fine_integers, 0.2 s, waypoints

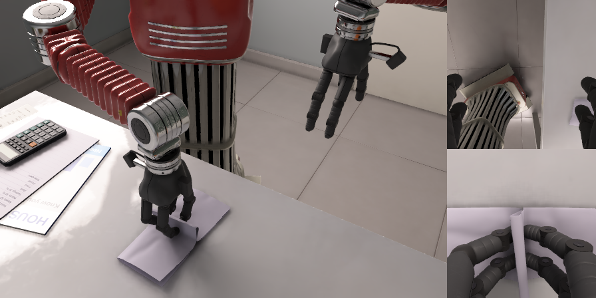R 619 41 25, 0 0 -100, -89 45 0, 0, tips 18 -7 145, 18 8 145, -18 8 145, -18 -8 145. L 460 341 201, 0 0 -100, 87 -49 0, 126, tips 18 74 146, 18 -74 147, -18 -74 147, -18 74 147. Camera 1118 184 620, -77 -7 -63, -9 100 1
61900,4142,2475,-16508,26695,15,0,1835,-694,14494,1842,846,14481,-1842,761,14480,-1842,-795,14458,45968,34053,20065,-27148,-15805,-45,12610,1843,7419,14633,1842,-7407,14654,-1842,-7407,14654,-1842,7409,14653

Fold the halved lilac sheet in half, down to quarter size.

61883,4138,3711,-16505,26701,16,0,1835,10,14190,1842,-154,14081,-1842,-239,14080,-1842,105,14058,45969,34043,20037,-27147,-15802,-41,12610,1843,7342,14626,1842,-7408,14653,-1842,-7408,14653,-1842,7382,14654
